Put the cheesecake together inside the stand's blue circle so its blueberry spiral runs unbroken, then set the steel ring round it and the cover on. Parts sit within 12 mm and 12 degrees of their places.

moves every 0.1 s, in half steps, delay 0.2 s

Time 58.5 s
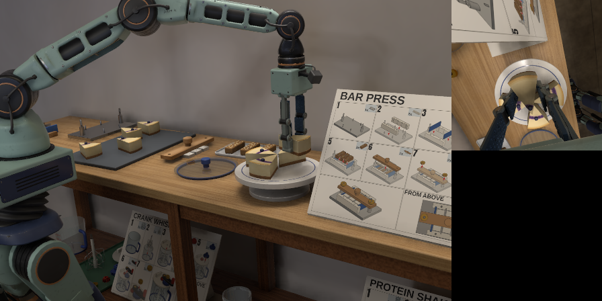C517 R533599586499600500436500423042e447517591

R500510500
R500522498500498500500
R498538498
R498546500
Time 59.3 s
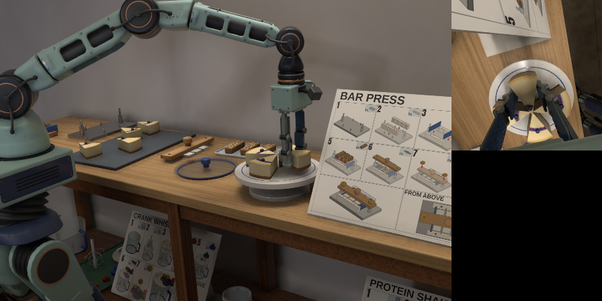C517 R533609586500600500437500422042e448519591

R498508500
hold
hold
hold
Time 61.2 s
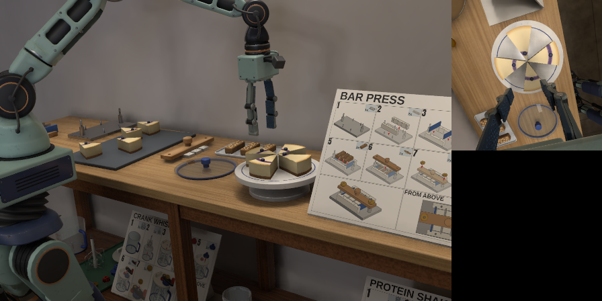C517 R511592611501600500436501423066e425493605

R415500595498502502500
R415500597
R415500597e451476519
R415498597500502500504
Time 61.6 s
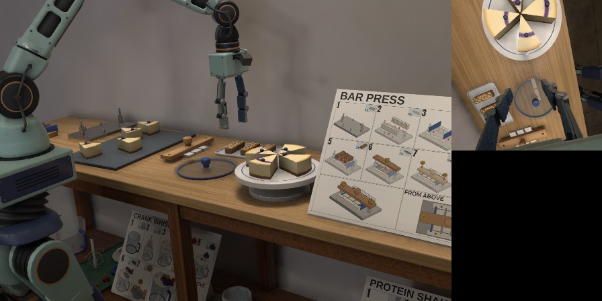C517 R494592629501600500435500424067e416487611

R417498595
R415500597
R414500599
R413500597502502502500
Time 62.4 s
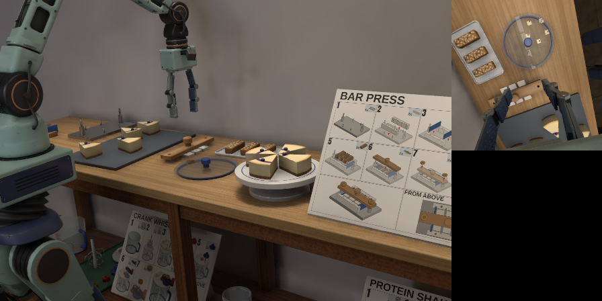C517 R454592673501600500433500425071e394481623

R415502597
R414500599
R415500597500502502500
R415500595
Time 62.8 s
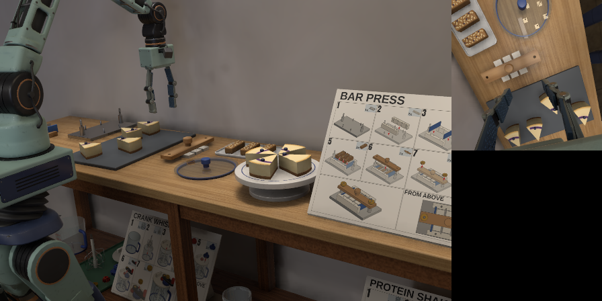C517 R436592695501600499433500426071e388484632

R415506597
R419514594502500500500
R425530587502502500500
R432546579
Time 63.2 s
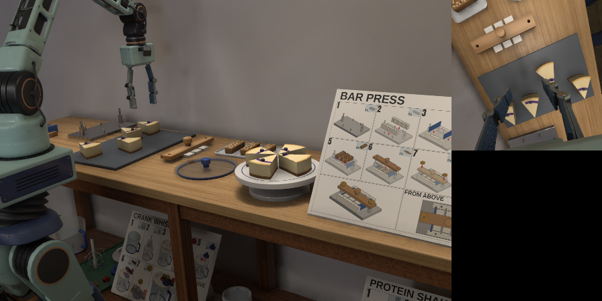C517 R417593715500600499432499427071e382491643

R455570553
R477584526
R494570508
R498544502
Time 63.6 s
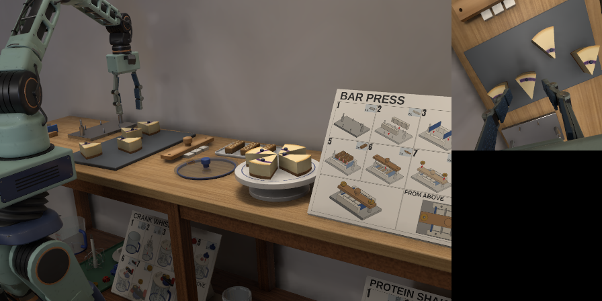C517 R405603729500600499431499427071e379500652

R502520500
hold
hold
R500500500
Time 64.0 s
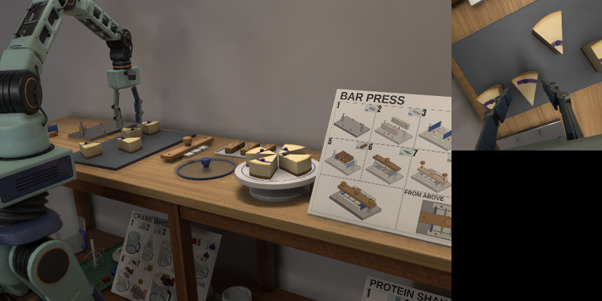C517 R404614730500600500431500427071e379504655

R500502500
R498510500
R498522500
R498538500
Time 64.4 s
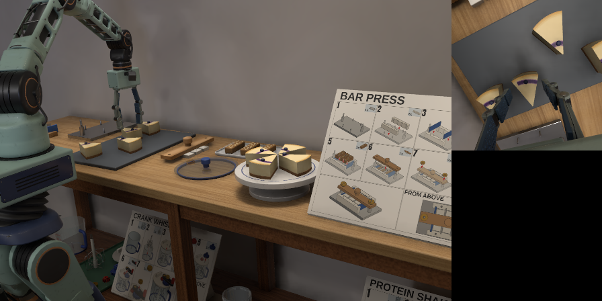C517 R404614730500600500431500427071e379504656

R500548498
R500540500
R500524500500500500483
R500510500
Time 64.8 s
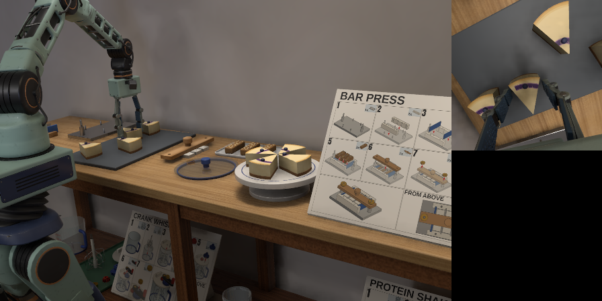C517 R404623730500600500431500427071e380508658

hold
R500500500
R500500500500500500495
hold
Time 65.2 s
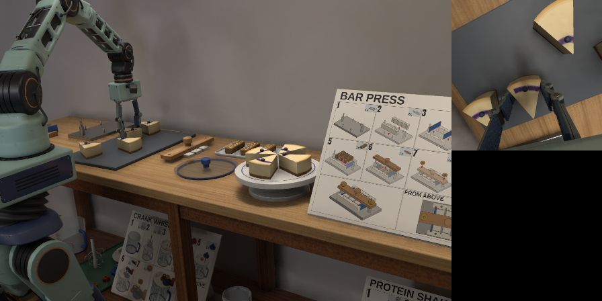C517 R404624730500600500431500427055e380509659

hold
hold
hold
R500500500500500500496
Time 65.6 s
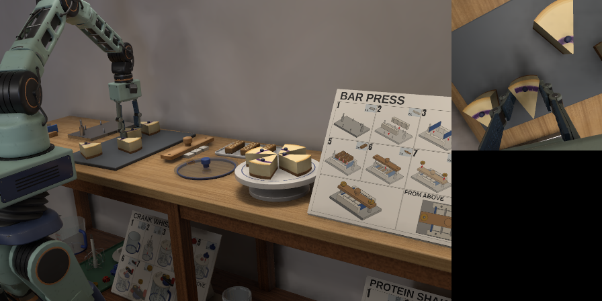C517 R404624730500600500431500427052e380509659

hold
hold
hold
hold
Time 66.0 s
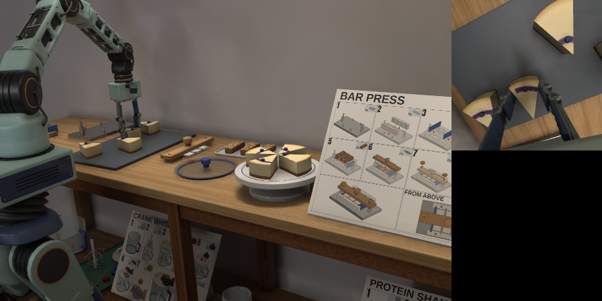C517 R404624730500600500431500427049e380509659

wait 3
R500484500
R500464500
R500434502
R502414498
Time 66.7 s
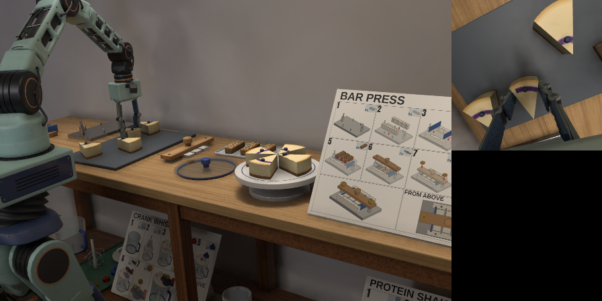C517 R404622730500600499431500427048e379507657

R510404488
R519408473500504500500
R536424451500508500500
R554442430500508500500
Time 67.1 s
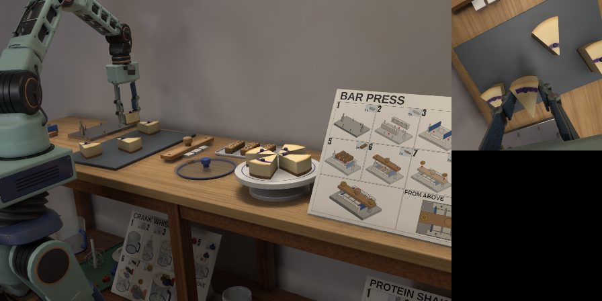C517 R404606729500600500431500427048e379500653

R567462413498510500500
R569480406498512500500
R572494402498514500500
R574498399498512500500
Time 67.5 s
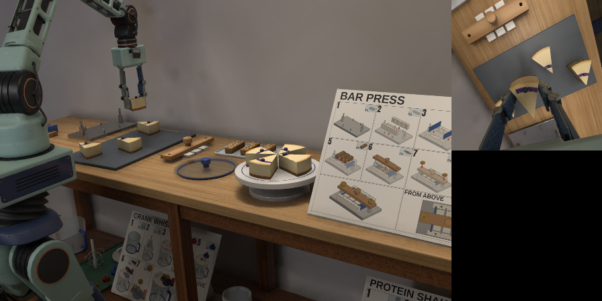C517 R415593715500600500427500432048e381489641

R576498399498512500500
R576498399500514500500
R574500401500514500500
R576500399498512500500e528486459
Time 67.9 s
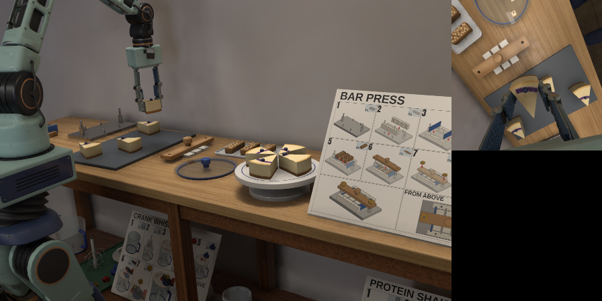C517 R434592691500600500420500440048e386481628

R574500401498512500500
R576500399498514500500
R574498399500514500500
R572498402500512498500
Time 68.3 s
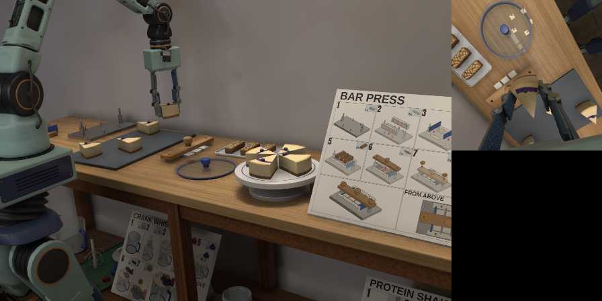C517 R450592669500600500414500448048e392479619

R576500399498512498500
R578500398498514500500
R576500401500514500500
R572500402500512500500
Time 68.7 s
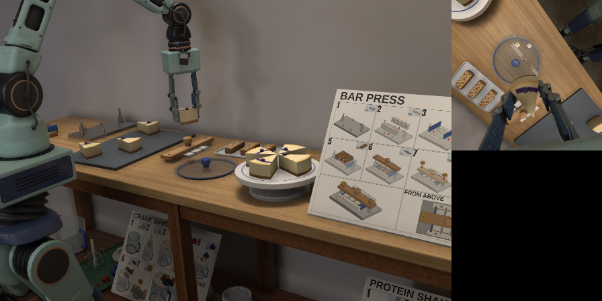C517 R467592647500600500410500457048e399479614

R574498401498512498500
R576500399498514498500
R574500401500512498500
R574500399500512500500
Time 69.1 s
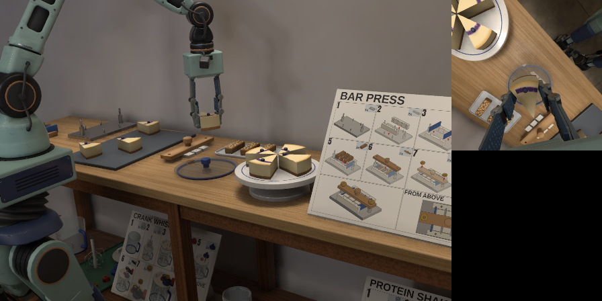C517 R481592628499600500406499465048e406481611

R576500399500514500500
R578500398500514498500
R576500401500512498500
R572500402500512498500
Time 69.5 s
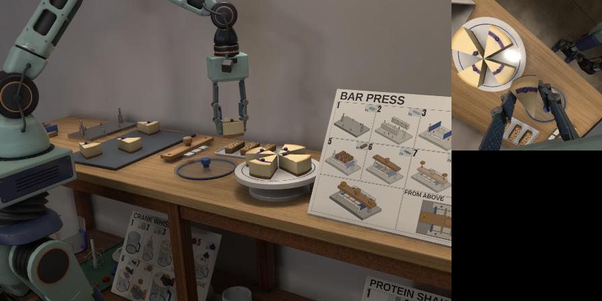C517 R498592606499600500403499474048e418487606

R572504402500512498500
R570506408500512498500
R563514416500512498500
R554524430500510498500
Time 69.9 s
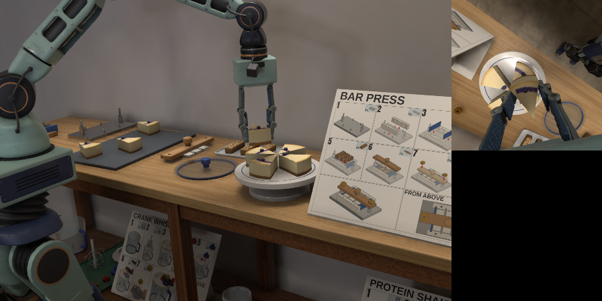C517 R516593582499600500401499484048e435500596

R535528453
R517524478500502498500
R505512495
hold
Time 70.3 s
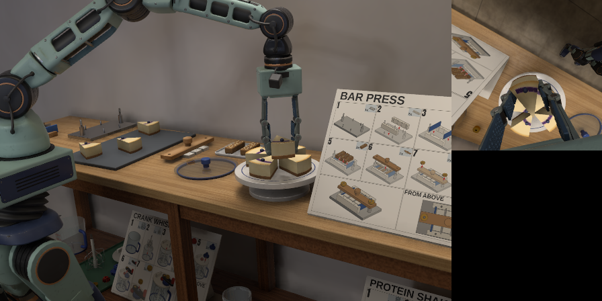C517 R525597570499600500401499490048e442509589

hold
hold
R500510500
R502524500
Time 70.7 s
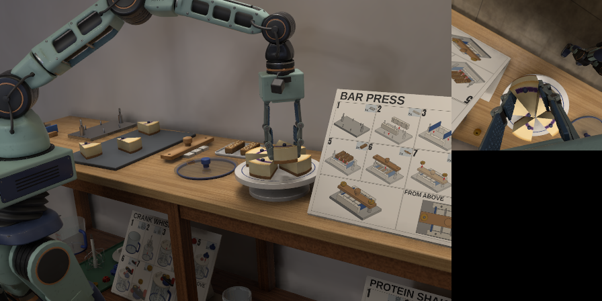C517 R526599569500600500400500490048e443509589

R500538500
R500544502
R499542504
R499536504
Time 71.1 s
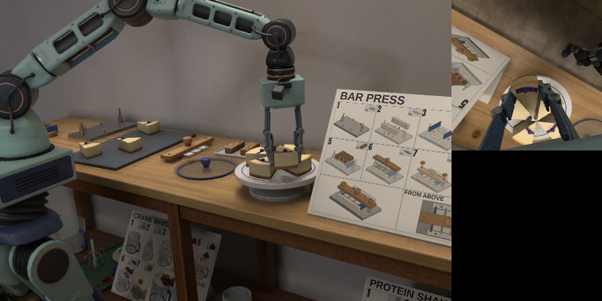C517 R526605569500600500400500490048e444512589

R501524504
R500514502500500500524
R500508502
hold
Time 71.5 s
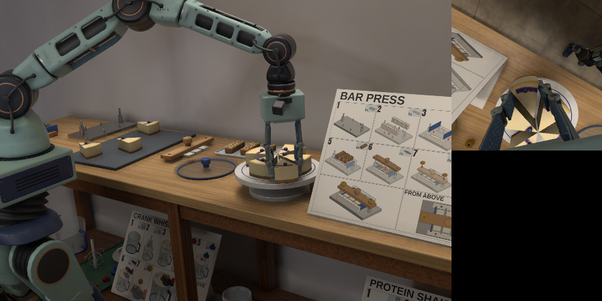C517 R526611570500600500400500490048e445514590

hold
hold
hold
R499500496
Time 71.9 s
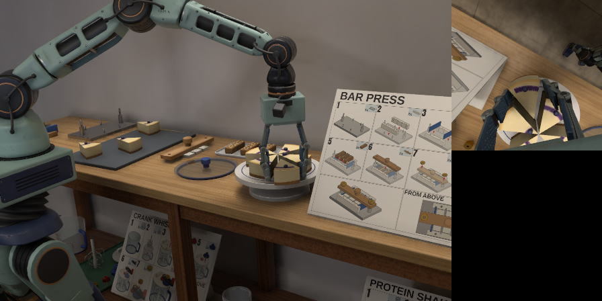C517 R526612570500600500400500490073e445514590

R501500479
R503500460
R504500452
R504498456500500500475
R502498473
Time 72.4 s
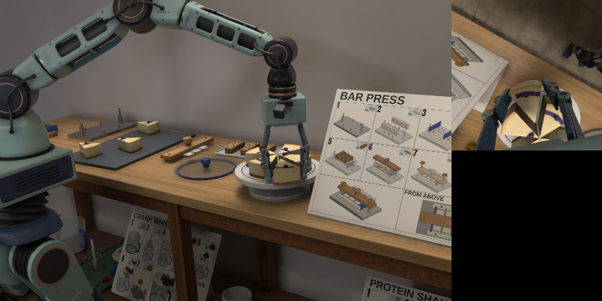C517 R526612566500600500400500490073e446515588

hold
hold
hold
hold
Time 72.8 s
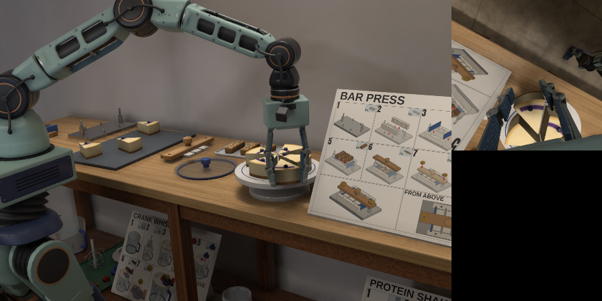C517 R527612560500600500400500490048e447517584

R500500502
R499500515
R496500530
R497500542
R498500544
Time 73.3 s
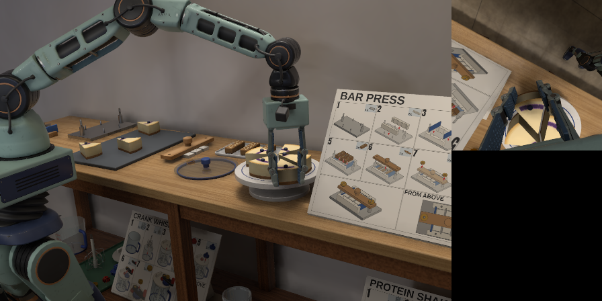C517 R527612561500600500400500490048e447516585

R497500533
R499500521
R498500509
hold
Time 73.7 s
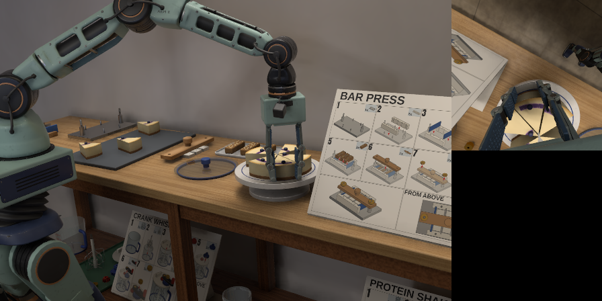C517 R526612569500600500400500490048e446514590

hold
hold
R501488496
R501474494
R501452494
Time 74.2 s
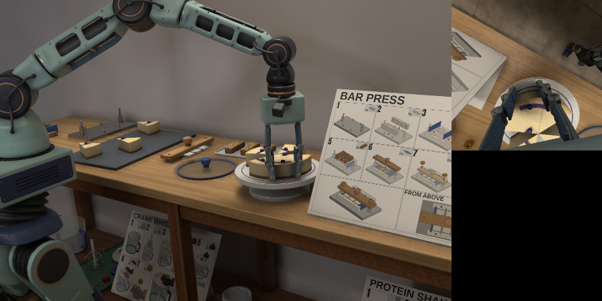C517 R526612570500600500400500490048e445514590

R498436500500500500503
R484428520500498500500
R465434543500494500505
R446454568500490500500
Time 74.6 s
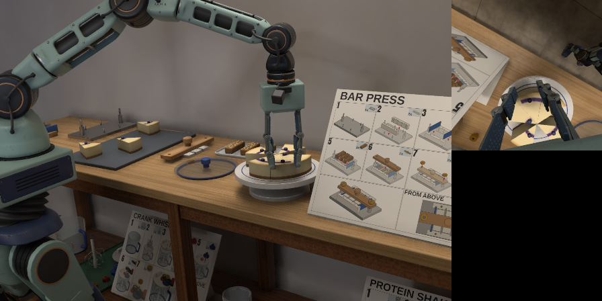C517 R526601570500600500400500490050e442508590

R431474585500486500503
R421492594498486502500
R419498596498486502504
R420500598500486502500
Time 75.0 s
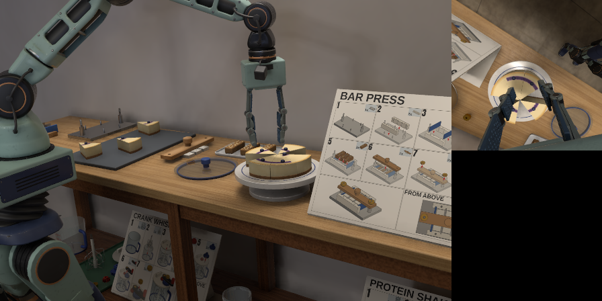C517 R513592585501600500402501482056e428493600

R418498601500486502503
R419498596500486502500
R418500599500484502500
R417500597500484502503
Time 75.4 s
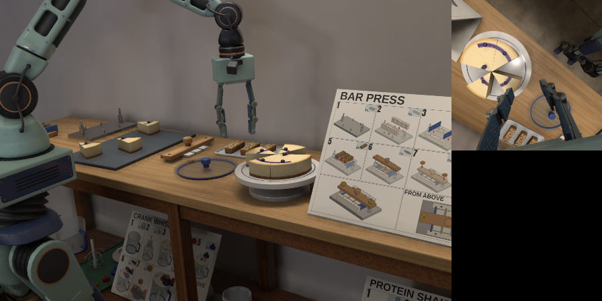C517 R497592604501600500404500473063e417486605

R417500597500486502505
R417500595500486502500
R413500596500486502500
R414500591500486500500
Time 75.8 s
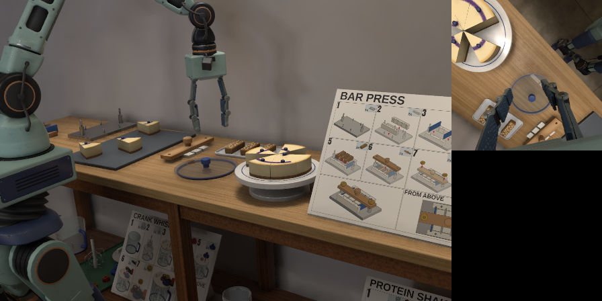C517 R479592625501600500407500463068e404479610

R410500592500484502503
R408500591500484502500
R407500589500486502500
R409500586500486500500
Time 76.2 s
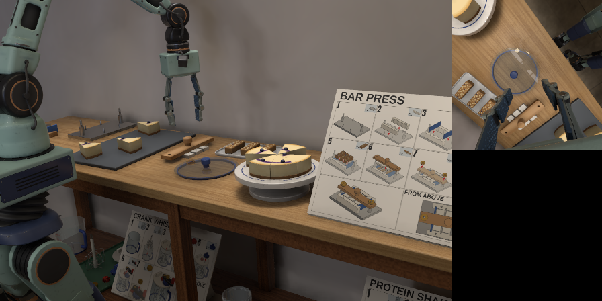C517 R457592647500600500413500451071e391475612

R406500585500484500500
R404500581500484502500
R399500578502486502500
R396500575502486502500
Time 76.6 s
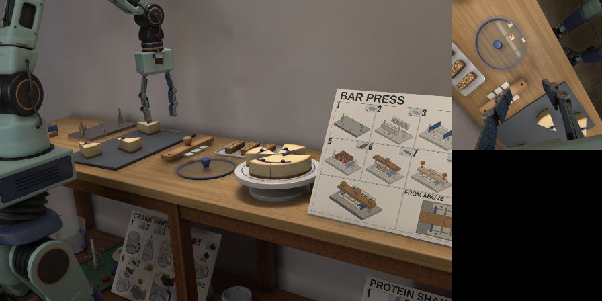C517 R437592666501600499419500442071e383474615

R393500569500486502500
R389500564500484502500
R389500554500486500500
R384500541500486500500
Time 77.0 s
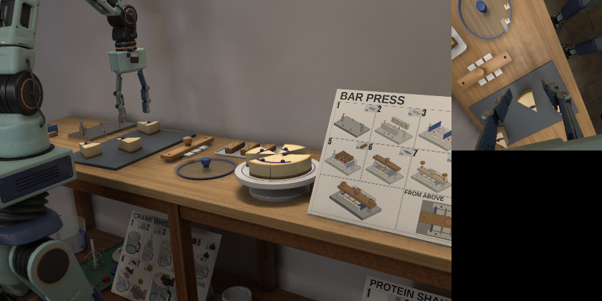C517 R416592680500600500425500434071e378474617

R379506529502486502500
R387528519502488502500
R406552511500492502500
R438576506500494502500
